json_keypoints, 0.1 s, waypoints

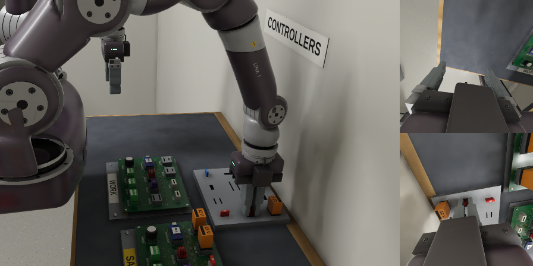R 469 -120 31, -1 -1 -100, -100 8 1, 11. L 245 357 146, 0 0 -100, 0 -100 0, 94. Base. Camera 126 -764 540, 29 85 -43, 95 -29 7
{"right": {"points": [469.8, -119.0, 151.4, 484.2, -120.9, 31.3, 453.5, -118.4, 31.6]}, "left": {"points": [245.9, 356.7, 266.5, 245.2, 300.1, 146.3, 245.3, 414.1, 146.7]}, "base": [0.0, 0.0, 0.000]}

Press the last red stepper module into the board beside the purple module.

{"right": {"points": [467.9, -117.5, 160.6, 477.5, -119.5, 40.6, 457.5, -118.1, 40.7]}, "left": {"points": [244.9, 357.4, 266.7, 244.7, 300.6, 146.7, 244.7, 414.6, 146.8]}, "base": [-0.5, 0.2, 0.000]}
